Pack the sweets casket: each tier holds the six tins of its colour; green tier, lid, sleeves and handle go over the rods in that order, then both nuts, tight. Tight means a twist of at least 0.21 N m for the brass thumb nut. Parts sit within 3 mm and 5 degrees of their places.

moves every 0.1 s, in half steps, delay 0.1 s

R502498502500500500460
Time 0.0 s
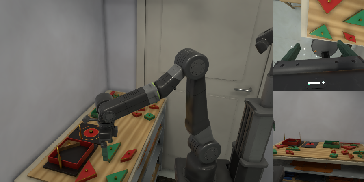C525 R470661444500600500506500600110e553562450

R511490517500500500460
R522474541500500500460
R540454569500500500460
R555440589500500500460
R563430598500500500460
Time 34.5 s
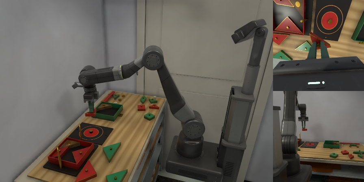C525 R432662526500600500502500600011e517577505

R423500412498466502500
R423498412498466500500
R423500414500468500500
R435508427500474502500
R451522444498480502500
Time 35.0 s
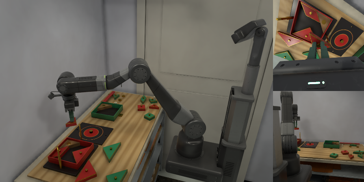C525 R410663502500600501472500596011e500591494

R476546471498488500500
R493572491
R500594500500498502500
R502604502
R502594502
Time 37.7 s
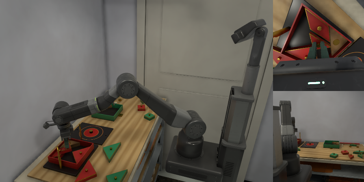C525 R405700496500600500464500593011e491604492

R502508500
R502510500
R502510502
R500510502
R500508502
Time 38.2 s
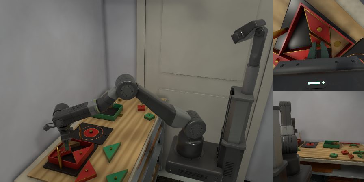C525 R405703496500600500464500593011e490605491

R500508502
R502508502
R502508502
R502506500
hold
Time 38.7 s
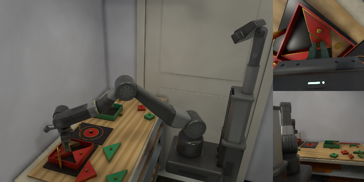C525 R405706496500600500464500593011e489607491

hold
R502498502500500500519
hold
hold
hold
hold
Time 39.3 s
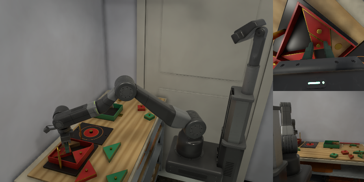C525 R405706496500600500464500593030e489607491

R504478499500502500500
R504450499
R514436488500514500500
R532444469500534500500
R553460448500556500500
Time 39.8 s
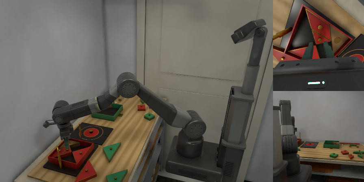C525 R408695493500600500477500597030e494600490

R569478431498574500500
R574492425498582500500
R574502425500582500500
R572514427500578500500
R571524429498578500500
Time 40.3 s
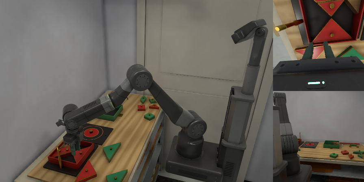C525 R427694473499600501548500588030e507588481

R562530438498570500500
R549532450500554498500
R532522469500534498500
R514508488498514500500
hold
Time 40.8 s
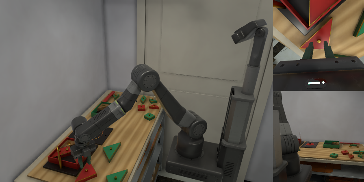C525 R438700461500600500580500560030e511586475

R502498502500500500500
hold
hold
R502510502
R504528501
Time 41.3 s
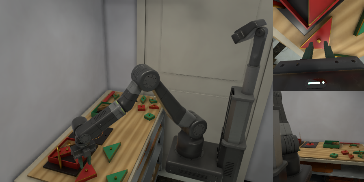C525 R438701461500600500580500560030e511587475

R504538501
R504538501
R502524500
R502510500
R502500502
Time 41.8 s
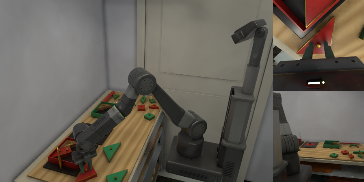C525 R438709461500600500580500560030e508590473

R502498502500500500470
hold
hold
hold
hold
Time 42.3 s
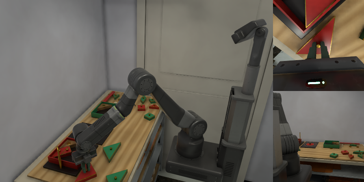C525 R438709461500600500580500560012e507590473

hold
R502462502500498500500
R501424504500496500500
R497396505498492500500
R495384507500488500500
R493376507500486500500
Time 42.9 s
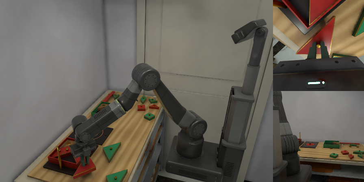C525 R437692462500600500577500563012e515582477

R489376508500484500500
R480380515500470500500
R471390522500454500500
R460416528500440500500
R450444534500430500500
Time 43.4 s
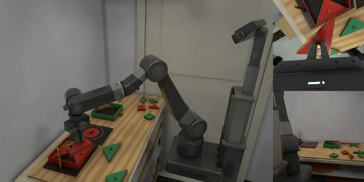C525 R431661466500600500555500584012e519578482

R445472536500422500500
R443494539500418500500
R443520539500418502500
R447544536500424502500
R458574528502438502500
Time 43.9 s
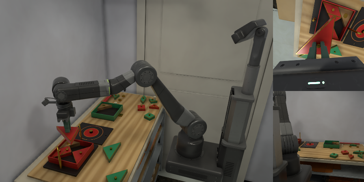C525 R415659476500600500483501599012e505589484

R469600523502452502500
R480614515500466502500
R488614512500478500500
R493598507500486500500
R497574505500490500500
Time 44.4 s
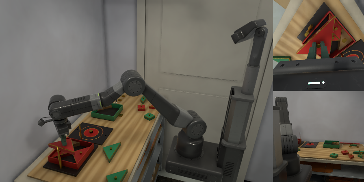C525 R408688480501600500449500586012e495600484

R501538504498494502500
R502510502
hold
R502496500
hold
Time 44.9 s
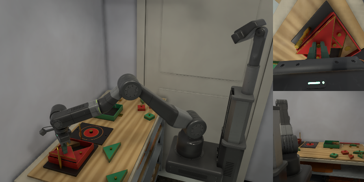C525 R407695481500600500446500584012e494602484

hold
R502498502
R502502502
R502506502
R502508502
R502508502
R502508502
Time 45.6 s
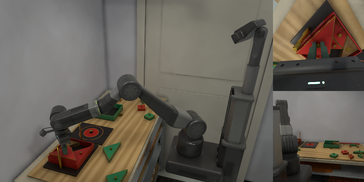C525 R407697481500600500446500584012e493602484

R502508502
R502508502
R504508499
R504508499
R502508502
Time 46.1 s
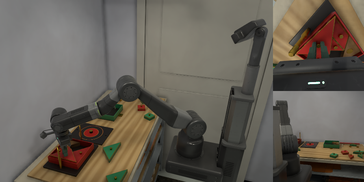C525 R407700481500600500446500584012e492604484

R502510502
R502510502
R502508500
R502508500
R502508502
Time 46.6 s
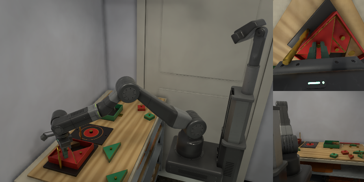C525 R407704481500600500446500584012e491605484

R502508502
R502508502
R502506500
hold
R502498502500500500500
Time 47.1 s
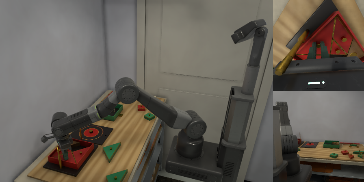C525 R407706481500600500446500584012e491606483

hold
R502498502500500500518
hold
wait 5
R504478501
R507452505500502500500
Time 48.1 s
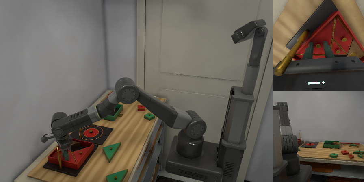C525 R407706481500600500446500584030e491605484

R526438528500512500500
R551438559500526500500
R573448584500536500500
R587464598500544500500
R590476602500546500500
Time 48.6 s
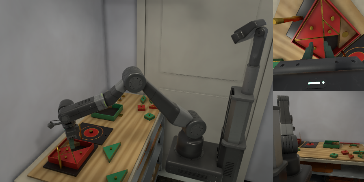C525 R419691495499600500465500594030e504588493

R587482598500542500500
R585488595500540498500
R583492595500542498500
R583494595502542500500
R583494595502542500500
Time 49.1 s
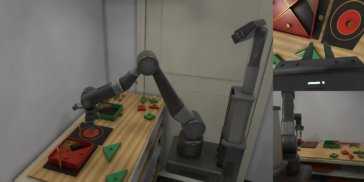C525 R442688522499600499506501600030e519576506

R582496593500542498500
R582498593500540498500
R583498595502540500500
R585498595502542500500
R584500593500542500500
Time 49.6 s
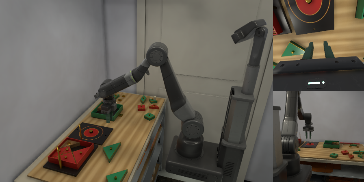C525 R465687548500600500544500590030e531570517

R582502593500540500500
R580502593502540498500
R580502593502542498500
R582504593502542500500
R582508593500540500500
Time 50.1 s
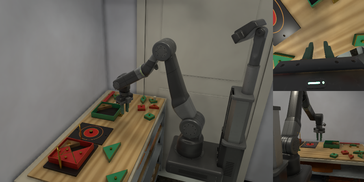C525 R487688574500600500576500565030e539568527

R582510593500540500500
R581512595502542500500
R580514593502542498500
R580516593502540498500
R580520593502540500500
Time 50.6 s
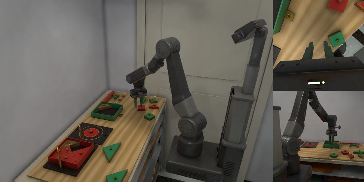C525 R510692600500600499595501531030e544571542

R580522591502540500500
R580524591502540500500
R578524592500540498500
R568522581500534498500
R556518563502528500500
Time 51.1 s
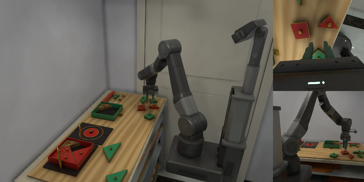C525 R531698625500600499600500493030e549578560

R536510537502518500500
hold
hold
R500498498
hold
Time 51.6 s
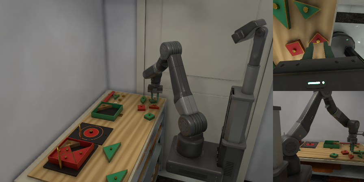C525 R537700632500600500598500482030e551580564

hold
hold
R497498494
hold
hold
